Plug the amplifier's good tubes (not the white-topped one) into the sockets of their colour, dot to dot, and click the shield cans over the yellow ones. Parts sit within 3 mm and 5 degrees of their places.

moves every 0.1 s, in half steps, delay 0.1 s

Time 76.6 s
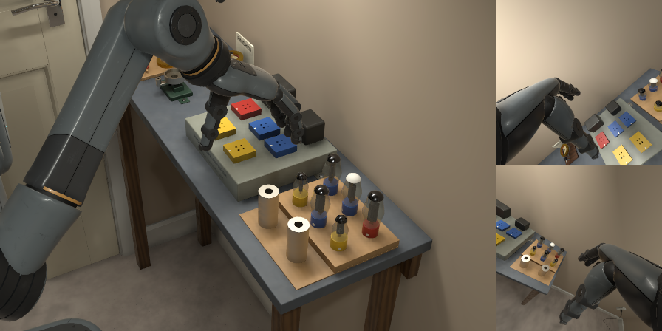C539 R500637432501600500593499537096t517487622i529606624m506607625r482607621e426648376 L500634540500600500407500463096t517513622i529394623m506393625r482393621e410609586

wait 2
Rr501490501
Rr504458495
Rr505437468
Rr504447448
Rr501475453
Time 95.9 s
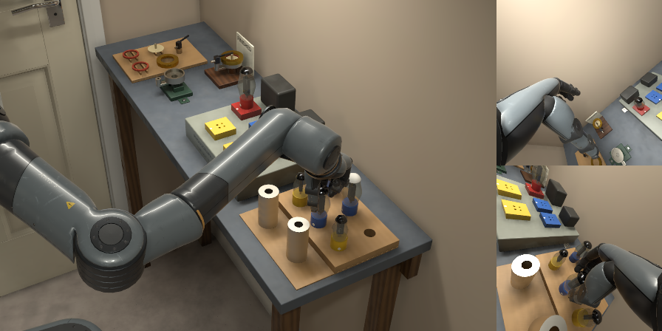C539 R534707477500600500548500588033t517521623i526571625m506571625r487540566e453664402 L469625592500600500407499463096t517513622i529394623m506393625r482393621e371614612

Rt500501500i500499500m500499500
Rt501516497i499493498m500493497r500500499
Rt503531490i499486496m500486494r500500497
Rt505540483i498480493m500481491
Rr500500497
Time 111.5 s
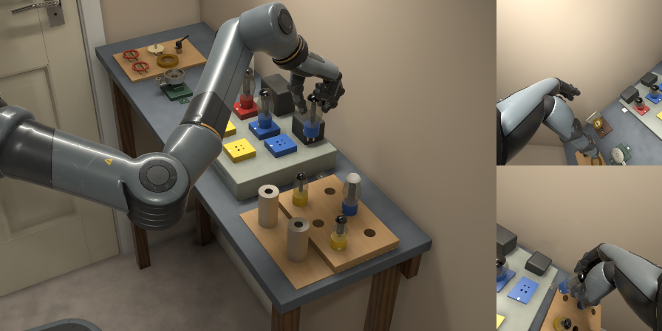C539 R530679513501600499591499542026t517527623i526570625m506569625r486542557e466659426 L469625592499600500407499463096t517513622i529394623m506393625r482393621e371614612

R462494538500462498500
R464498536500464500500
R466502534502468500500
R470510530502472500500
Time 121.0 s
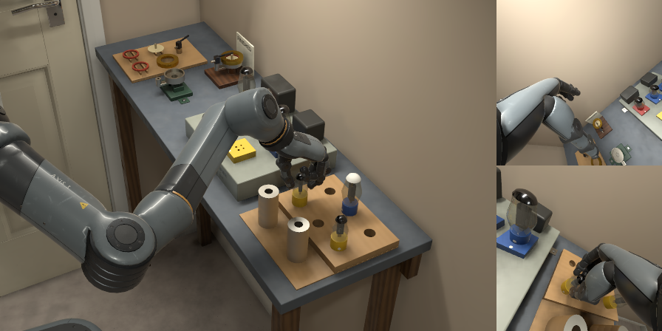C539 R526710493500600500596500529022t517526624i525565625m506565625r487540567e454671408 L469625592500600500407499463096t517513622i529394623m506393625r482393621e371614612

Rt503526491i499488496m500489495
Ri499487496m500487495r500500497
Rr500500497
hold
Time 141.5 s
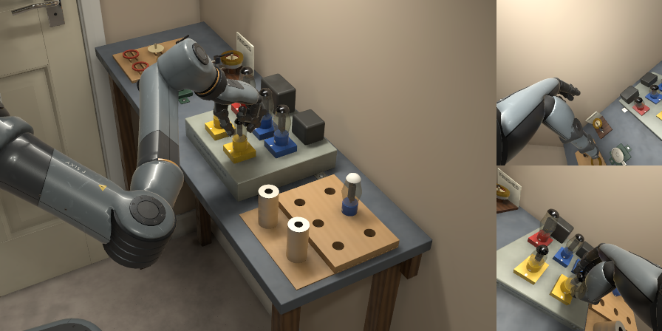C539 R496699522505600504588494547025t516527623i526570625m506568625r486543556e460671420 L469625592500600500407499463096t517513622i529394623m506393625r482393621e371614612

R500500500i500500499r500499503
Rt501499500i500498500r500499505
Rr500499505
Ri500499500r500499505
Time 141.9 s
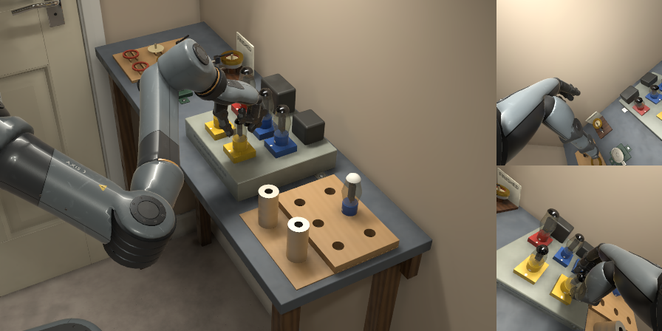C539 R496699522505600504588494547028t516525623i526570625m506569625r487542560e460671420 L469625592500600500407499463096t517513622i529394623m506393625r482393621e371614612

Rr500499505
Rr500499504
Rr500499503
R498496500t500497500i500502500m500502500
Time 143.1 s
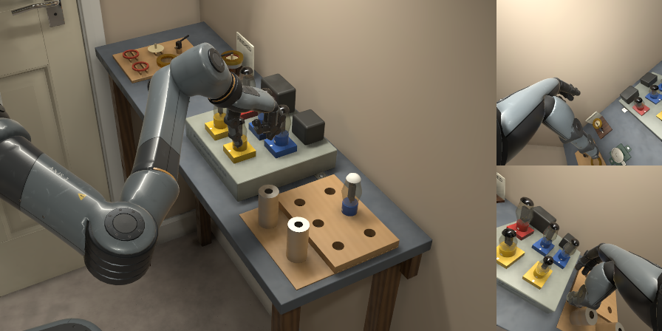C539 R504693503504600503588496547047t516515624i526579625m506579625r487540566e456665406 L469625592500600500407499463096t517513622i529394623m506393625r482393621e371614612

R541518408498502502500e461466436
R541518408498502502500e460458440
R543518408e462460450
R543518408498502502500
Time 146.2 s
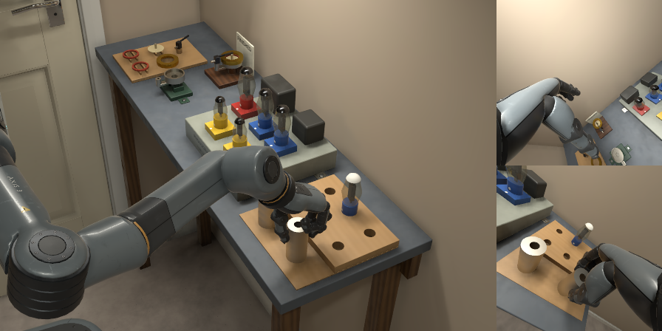C539 R523712460500600500589500546034t517521624i526571625m506570625r487540566e438655384 L469625592500600500407499463096t517513622i529394623m506393625r482393621e371614612

Rt502521495i499492498m500492496r500500497
Rt503527492i499488497m500488495
Rt502525493r500500497
Rt502526493i499486497m500487496r500500497
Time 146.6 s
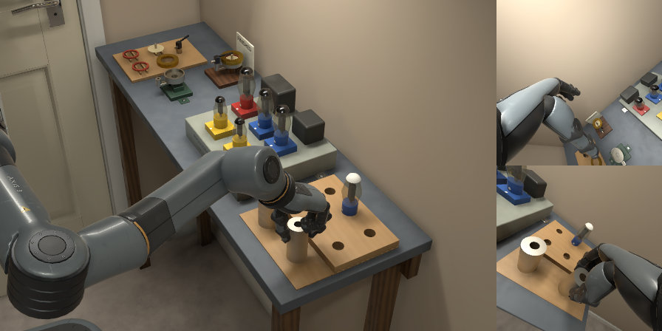C539 R523712460500600500589500546031t517523623i526571625m506570624r487540564e438655384 L469625592500600500407499463096t517513622i529394623m506393625r482393621e371614612

hold
Rr500500497
R498498500
R500482500t504526492r500501497
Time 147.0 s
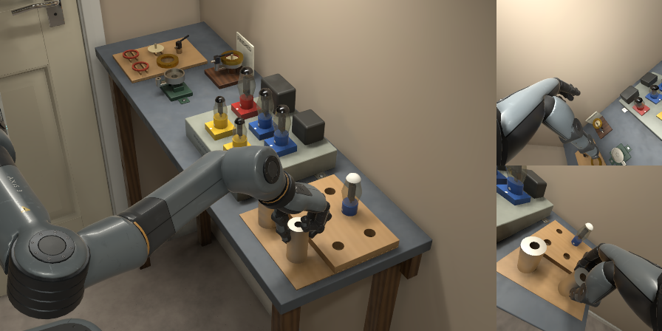C539 R523712460500600500589500546030t516523623i526571625m506570625r487540561e438655384 L469625592500600500407499463096t517513622i529394623m506393625r482393621e371614612

R500466500
R500458500
R500462500r500501498
R500476500
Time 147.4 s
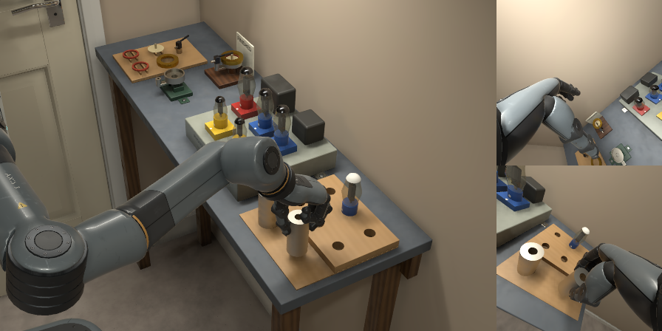C539 R523707460500600500589500546030t516523623i526571625m506570625r487541558e438652384 L469625592500600500407499463096t517513622i529394623m506393625r482393621e371614612

hold
hold
hold
R496474504
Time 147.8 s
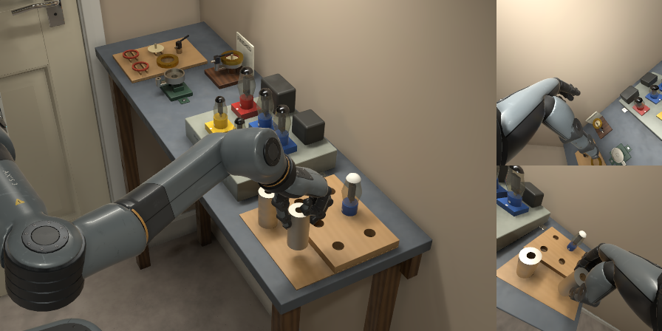C539 R523704460500600500589500546030t516523623i526571625m506570625r486542556e438650383 L469625592500600500407499463096t517513622i529394623m506393625r482393621e371614612

R492448514
R482436538500498500500
R470440560500496500500
R463452578500496500500
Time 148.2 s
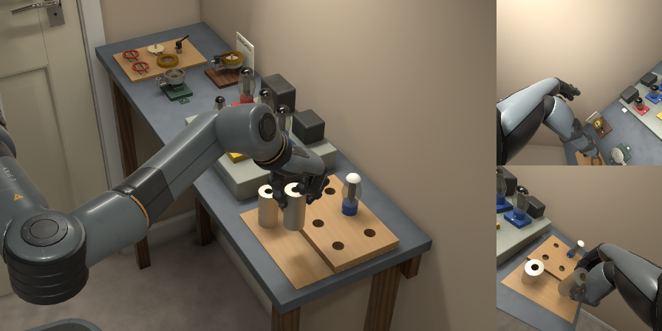C539 R520693465500600500588500547030t516523623i526571625m506570625r486542556e439648384 L469625592500600500407500463096t517513622i529394623m506393625r482393621e371614612

R459464588500494500500
R457468590500494500500
R457468590502494500500e544518548
R457468590502494500500e544516552
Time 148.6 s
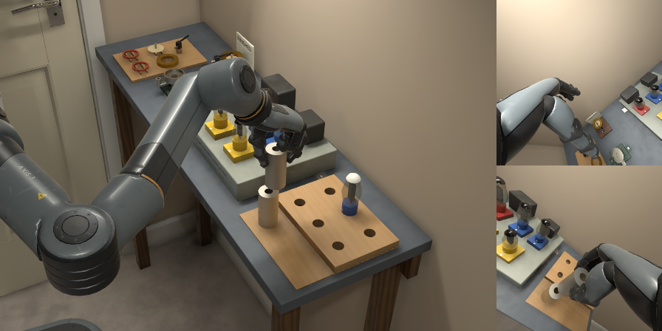C539 R512685484500600500586500550030t516523623i526571625m506570625r486542556e447652391 L469625592499600500407499463096t517513622i529394623m506393625r482393621e371614612

R457468590502494500500e546514560
R455468590500494500500
R457470590500494500500
R457470590502494500500
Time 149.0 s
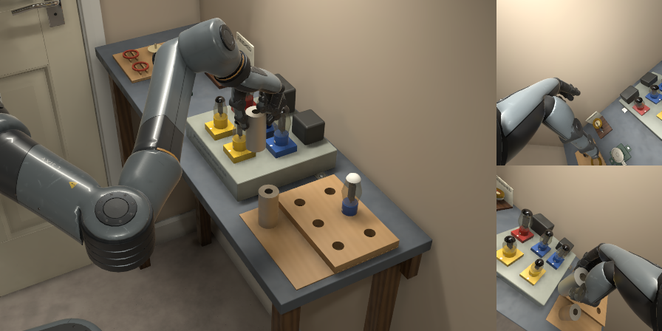C539 R503679504500600501584500554030t516523623i526571625m506570625r486542556e457655403 L469625592499600500407499463096t517513622i529394623m506393625r482393621e371614612

R457470588502494502500
R457468588502494500500
R457468590502494500500
R457468590
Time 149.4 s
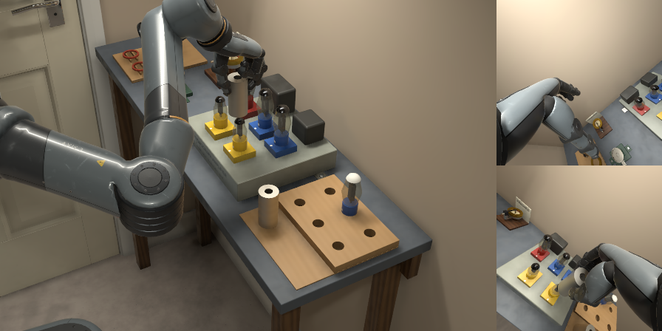C539 R494672523499600502582500558030t516523623i526571625m506570625r486542556e465656420 L469625592499600500407499463096t517513622i529394623m506393625r482393621e371614612

R459474586500496500500
R465496570500494500500
R476520550e504498540
R488530526e500506516
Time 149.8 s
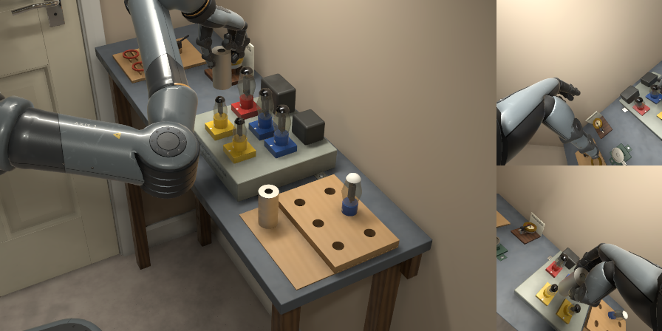C539 R486669540499600501580500560030t516523623i526571625m506570625r486542556e469654438 L469625593500600500407499463096t517513622i529394623m506393625r482393621e371614612

R496526508
R498520498502500500500
R498514498
hold
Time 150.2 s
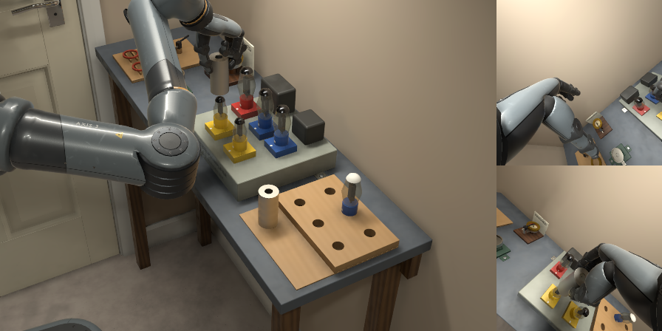C539 R485675542499600502580500561030t516523623i526571625m506570625r486542556e469655440 L469625592500600500407499463096t517513622i529394623m506393625r482393621e371614612

hold
hold
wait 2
R502510500
R502522502
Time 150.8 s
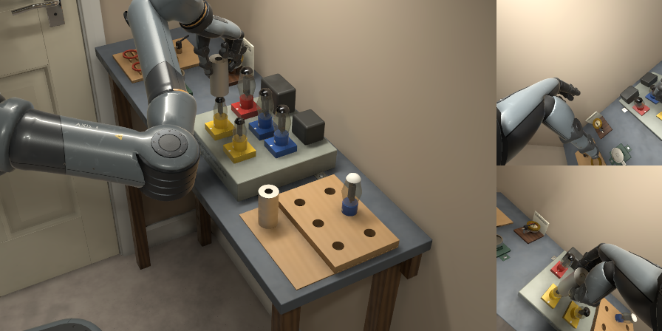C539 R485675542499600503580499561030t516523623i526571625m506570625r486542556e469656439 L469625592500600500407499463096t517513622i529394623m506393625r482393621e371614612

R500530500
R500532500
R500536500
R500540500
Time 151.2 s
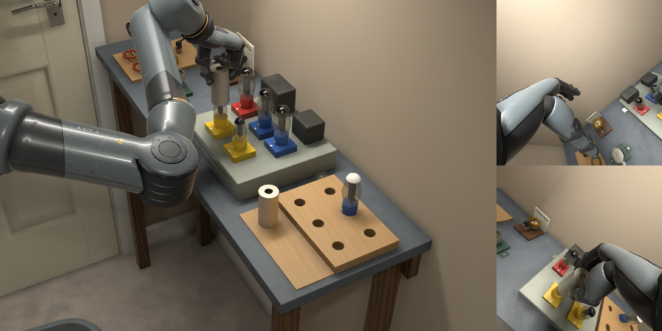C539 R486682543499600502580500561030t516523623i526571625m506570625r486542556e468659438 L469625592500600500407499463096t517513622i529394623m506393625r482393621e371614612

R500544500
R500546500
R500542500
R498538500
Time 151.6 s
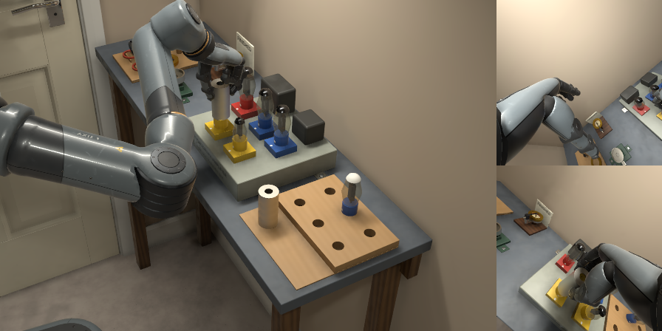C539 R486691543499600502579500561030t516523623i526571625m506570625r486542556e467663437 L469625592500600500407499463096t517513622i529394623m506393625r482393621e371614612

R498530500
R500524500
R500512500
R500506498500500502500
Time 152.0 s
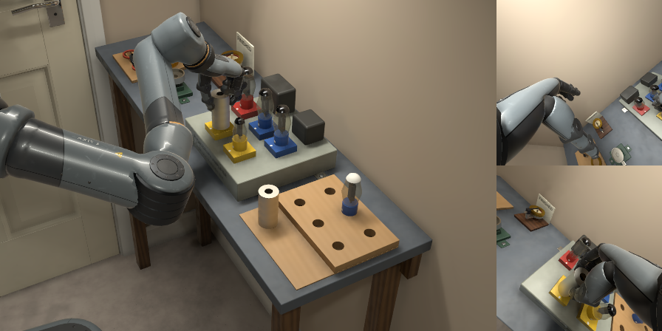C539 R486697543499600502579499561030t516523623i526571625m506569625r486542556e466666437 L469625592500600500407500463096t517513622i529394623m506393625r482393621e371614612

hold
hold
R500506500
hold
hold
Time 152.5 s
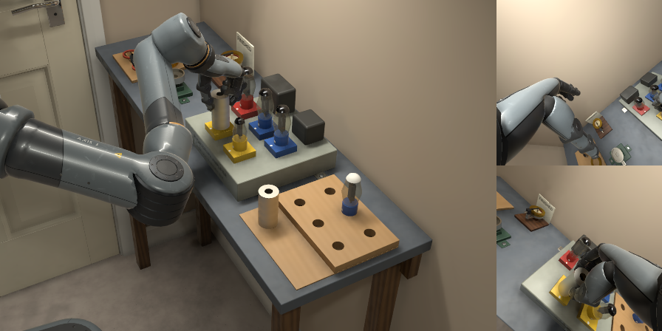C539 R486697543498600503579500561030t516523623i526571625m506570625r486542556e466666436 L469625592500600500407500463096t517513622i529394623m506393625r482393621e371614612

R500504500
R500500500t503519495i499489497m500490497
Rt501507499i500496499m500496499
Rt500499500i500501500m500501500
Rt500499500i500502500
Rt500499500i500502500m500502500
Rt500499500i500502500m500502500
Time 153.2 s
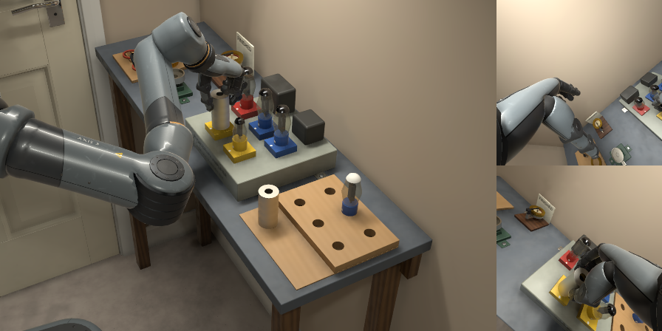C539 R486697543498600502579500561034t516521624i526573625m506571625r486542556e466666437 L469625592500600500407499463096t517513622i529394623m506393625r482393621e371614612

Rt500496500i500504500m500505500r500499502
Rr500499505
Rt500498500i500501500r500498506
Rr500499506
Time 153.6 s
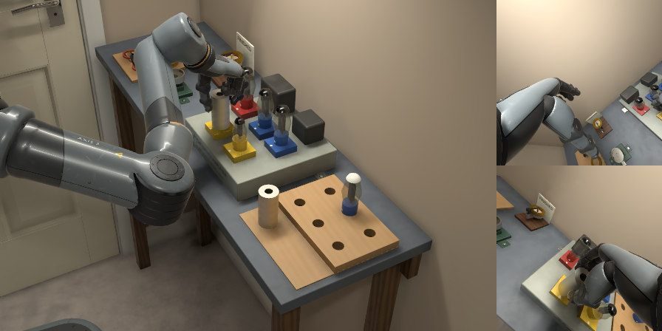C539 R486697543498600502579500561042t516518624i526576625m506576625r487541559e466666437 L469625592500600500407499463096t517513622i529394623m506393625r482393621e371614612

Rr500499505
Rm500499500r500500504
hold
hold
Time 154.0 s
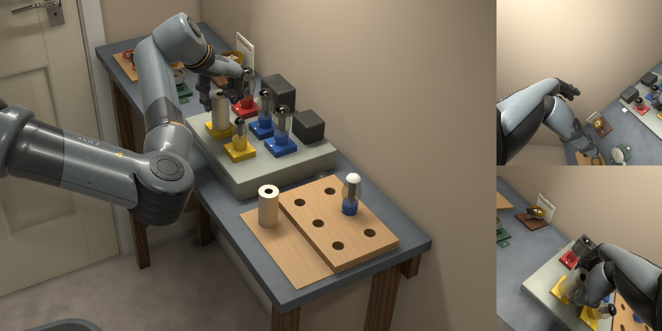C539 R486697543498600502579500561041t516518624i526576625m506576625r487540566e466666437 L469625592500600500407499463096t517513622i529394623m506393625r482393621e371614612

R500476500498500498500
R498454498e510470508
R490450494496500498500e510470504
R482462488496500498500
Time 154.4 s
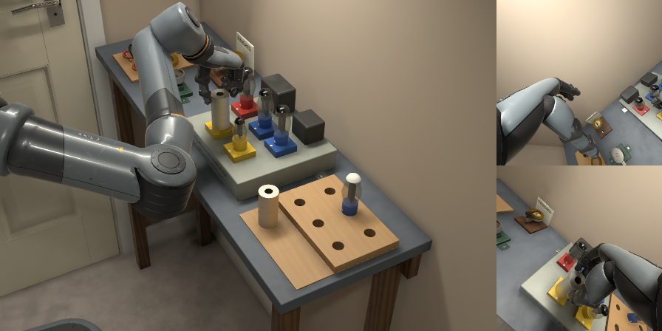C539 R485691542499600501580500561041t516518624i526575625m506575625r487540566e467663437 L469625592500600500407499463096t517513622i529394623m506393625r482393621e371614612

R474484482
R472506478
R480526484
R490534492
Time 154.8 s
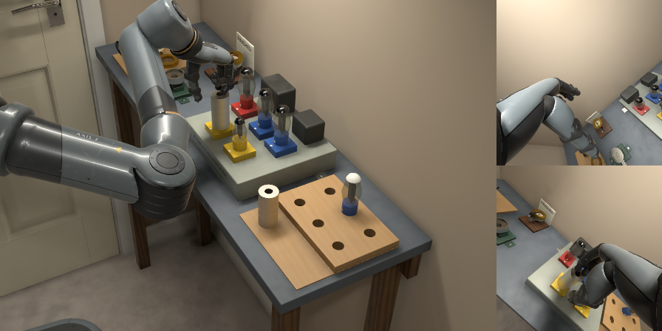C539 R480689539500600500579500561041t516518624i526575625m506575625r487540566e467662435 L469625592500600500407499463096t517513622i529394623m506393625r482393621e371614612

R494542496m500501500
R496550496i500501500
R496552496
R496548498
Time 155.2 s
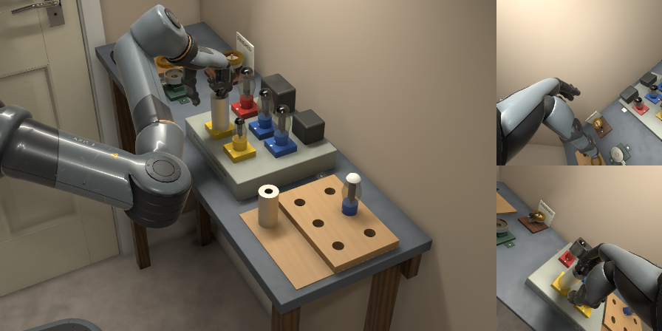C539 R479690538504600504580495560042t516518624i526577624m506576623r487540566e466664433 L468625592500600500407500463096t517513622i529394623m506393625r482393621e371614612

R500530500
R502512502i500498501m500499502
R502496502
R502484500
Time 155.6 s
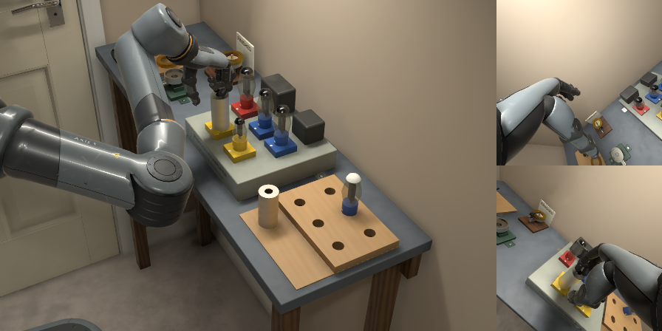C539 R480689538502600502580497560042t516518624i526576624m506576624r487540566e466664434 L469625592500600500407500463096t517513622i529394623m506393625r482393621e371614612

R500484500
R498490500
Rm500500499
Ri500501500
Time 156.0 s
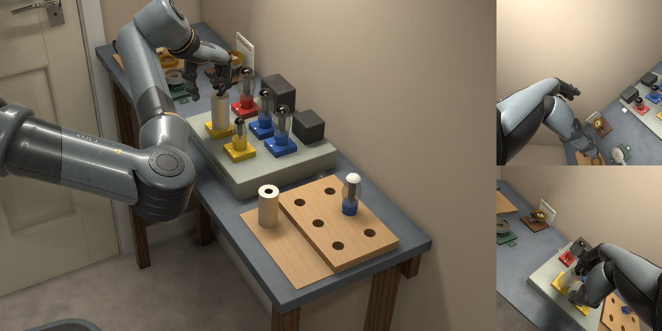C539 R479687538500600500579500561041t516518624i526575625m506576625r487540566e467663435 L469625592500600500407500463096t517513622i529394623m506393625r482393621e371614612

hold
hold
hold
hold
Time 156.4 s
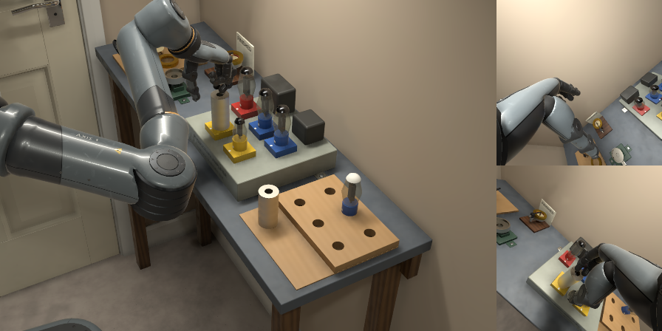C539 R480687538500600500579500561041t516518624i526576625m506576624r487540566e467662435 L469625592500600500407499463096t517513622i529394623m506393625r482393621e371614612

R504482492t501497500i500503500m500504500
R512470480500502500500
R526482452500506500500m500503500e496486454
R541506426500508500500e487494426
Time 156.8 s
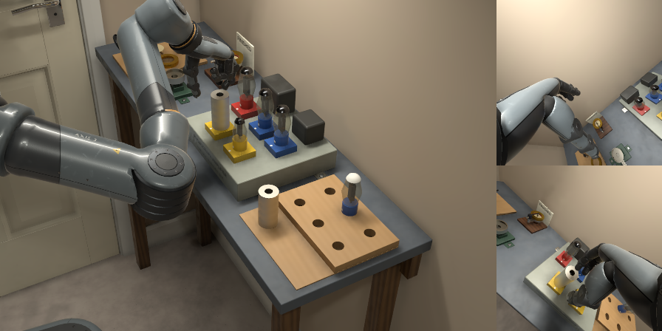C539 R481683536500600500580500560046t517516624i526578625m506579624r487540566e467661434 L469625592500600500407499463096t517513622i529394623m506393625r482393621e371614612

R547516414500506500500e479498416
R549518414500508500500e475496416
R549518414500508500500
R547518416500508500500
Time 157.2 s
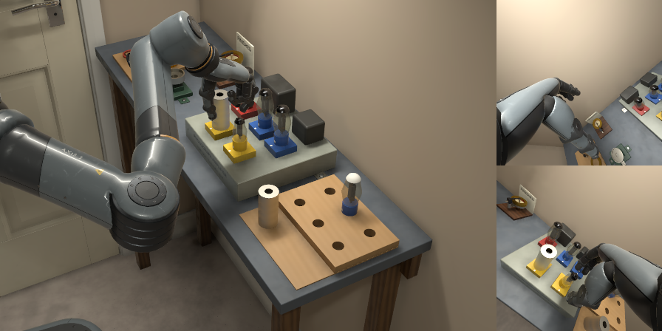C539 R491686517500600500583500555047t517515624i526579625m506579624r487540566e463660417 L469625592500600500407499463096t517513622i529394623m506393625r482393621e371614612

R549518416498508500500
R549518416498508500500
R549518414500508500500
R547520416500508500500
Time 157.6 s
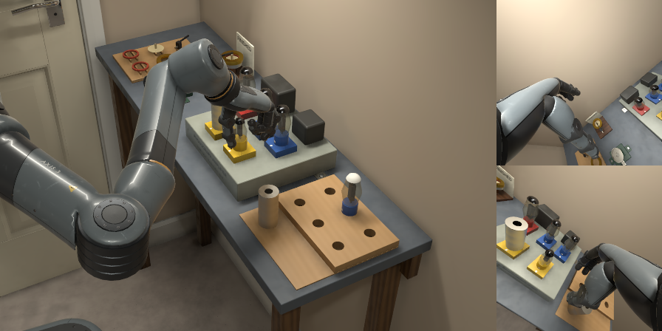C539 R501690499500600500586500550047t517515624i526579625m506579624r487540566e455657402 L469625592500600500407499463096t517513622i529394623m506393625r482393621e371614612

R541528428500506500500e464476452
R532536442500506500500
R520536464
R510530484
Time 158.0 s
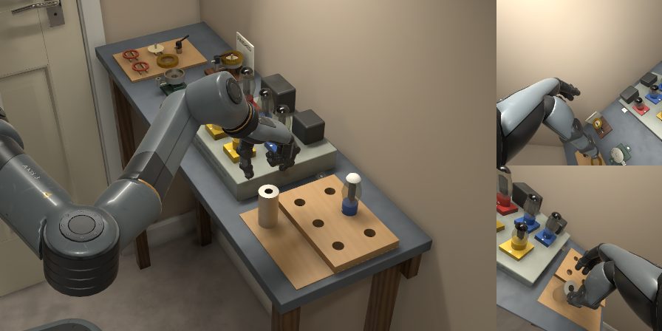C539 R509697484500600500589500546047t517515624i526579625m506579624r487540566e447653391 L469625592500600500407499463096t517513622i529394623m506393625r482393621e371614612

R504522496
R500516500
hold
hold
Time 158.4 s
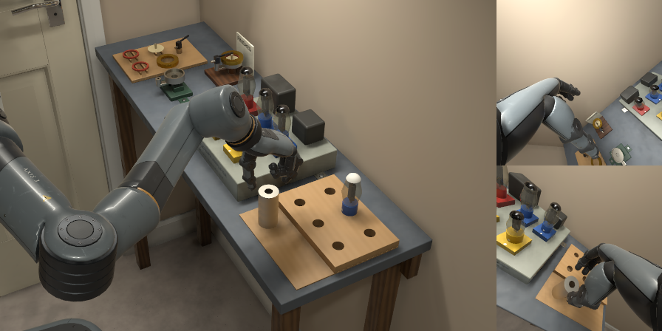C539 R510701483500600500589500546047t517515624i526579625m506579624r487540566e446654390 L469625592500600500407499463096t517513622i529394623m506393625r482393621e371614612

hold
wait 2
R500516500
R502532500
R502540498
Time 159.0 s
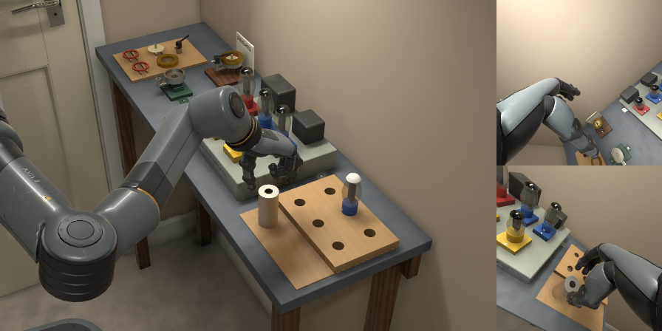C539 R510702483500600500589500546047t517515624i526579625m506579624r487540566e446655391 L469625592500600500407499463096t517513622i529394623m506393625r482393621e371614612

R502540498t500502500i500498500m500498500
R500534500t500505500
R498528500t500501500
R500516500
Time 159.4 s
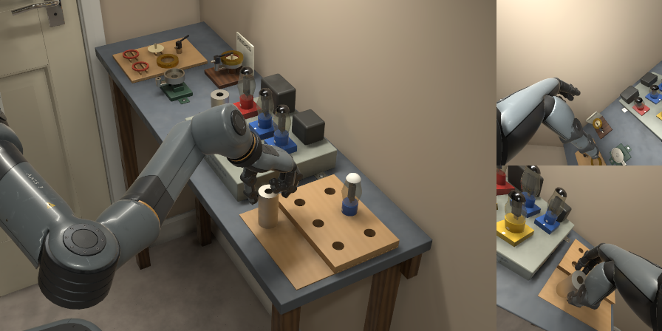C539 R510710483500600500589500546044t517517624i526577625m506578624r487540566e445659391 L469625592500600500407499463096t517513622i529394623m506393625r482393621e371614612

R500506500
R500500500
Rt500502500i500497500m500498500
Rt500505500i500495500m500495500
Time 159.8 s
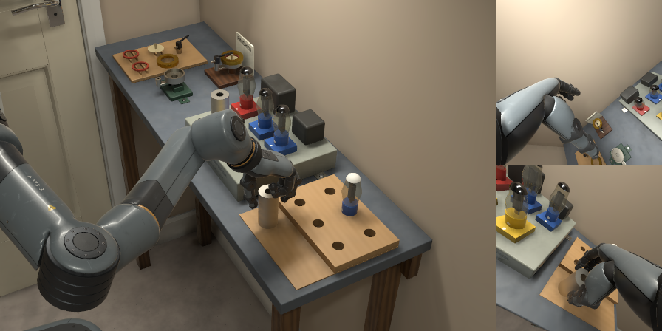C539 R510713483500600500589500546044t517516624i526577625m506577624r487540566e445660391 L469625592500600500407499463096t517513622i529394623m506393625r482393621e371614612

Ri500495500
Rt500504500i499495500m500495500
Rt500504500i499495500m500495500
Rt500499500i500499500
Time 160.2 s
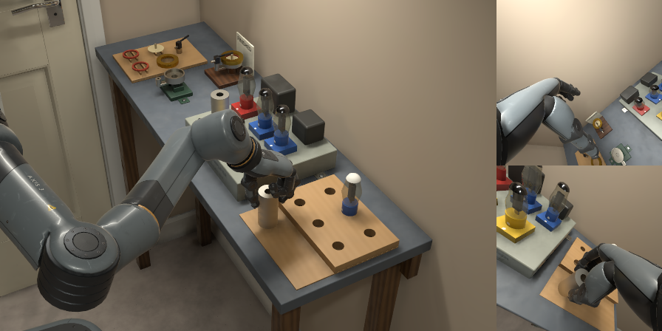C539 R510713483500600500589500546034t517521624i526571625m506572624r487540566e445660391 L469625592500600500407499463096t517513622i529394623m506393625r482393621e371614612

Rt500504499i500497499m500499499
Rt501515497i499493498m500495498r500500498
Rt502525493i499489497m500491497r500500497
Rt502527493i499488497m500489497
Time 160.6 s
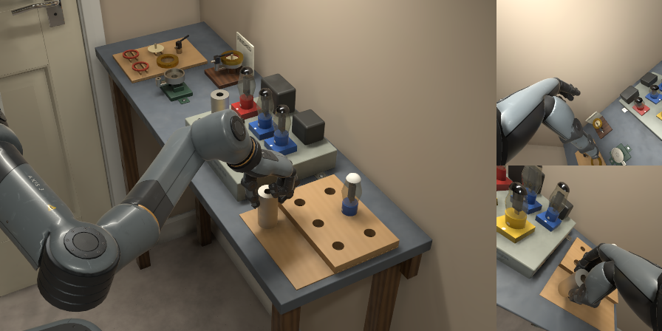C539 R510713483500600500589500546032t517522623i526570624m506571624r487540565e445660391 L469625592500600500407499463096t517513622i529394623m506393625r482393621e371614612

Rt503526493i499486497m500488497r500500497
Rm500488496r500500497
hold
Ri499486496r500500497
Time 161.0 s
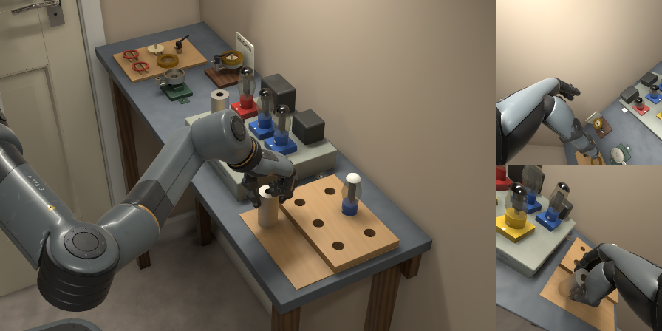C539 R510712483500600500589500546030t516523623i526570625m506571625r487540561e445660391 L469625592500600500407499463096t517513622i529394623m506393625r482393621e371614612

hold
R500496500
R500482500r500501498
R500466500
R500460500
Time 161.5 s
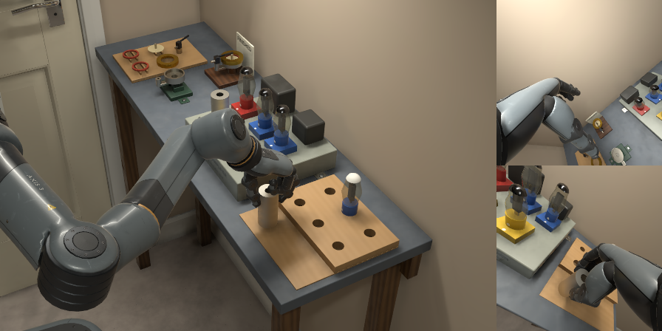C539 R510711483500600500589500546030t516523623i526569625m506570624r487540559e445660391 L469625592500600500407499463096t517513622i529394623m506393625r482393621e371614612

R498462500t504525493r500501499
R500476500
hold
hold
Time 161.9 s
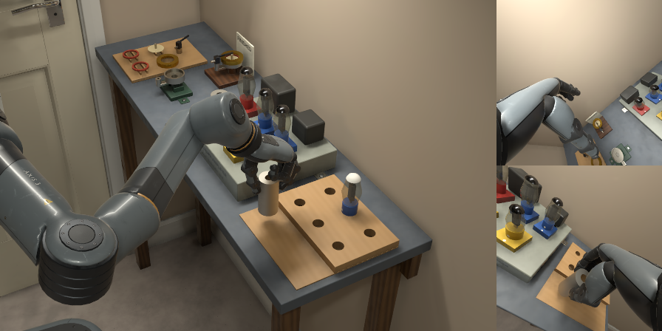C539 R510704483500600500589500546030t516523623i526569625m506570624r487542557e446656391 L469625592500600500407499463096t517513622i529394623m506393625r482393621e371614612

hold
R496478506
R492454518
R484442540500498500500
